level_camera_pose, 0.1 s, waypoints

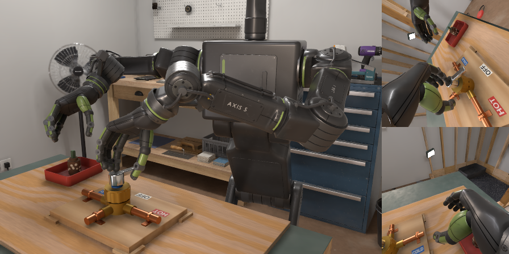R -296 240 844, 15 76 -63, -97 -1 -25, 66, tips 15 6 124, 21 88 126, 4 87 125, -13 88 122, -27 90 109. L -138 273 687, -24 94 -24, 80 6 -60, 43, tips 15 -18 125, 21 -75 126, 4 -76 125, -12 -76 122, -28 -78 110. Base. Camera 405, 0 26 97, 100 1 0
R426560461515576437403499475066t500500500i500500500m500500500r500500500l500500500 L465568422476594476580506440043t500500500i500500500m500500500r500500500l500500500 B500500500

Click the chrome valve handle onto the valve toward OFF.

R426560461515577438403499475067t500499499i500501499m500500501r500501500 L466572421481595474581500442043i504502501m500499501
